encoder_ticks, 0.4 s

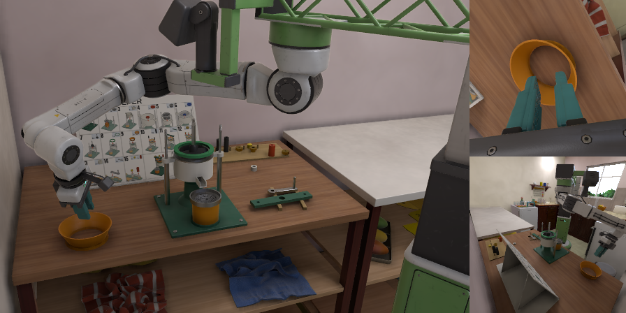R joints -14 89 -106 79 -100 95 -120, 690 361 127, 22 -34 -91, -51 76 -40, 21. Torso joints 407. Base. Camera -175 910 703, 55 -74 -40, -79 -61 4
1890,3061,845,2945,914,3131,681,21,407,0,0,2048

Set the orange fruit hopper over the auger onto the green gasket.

1809,3018,811,2833,872,3094,618,21,407,0,0,2048
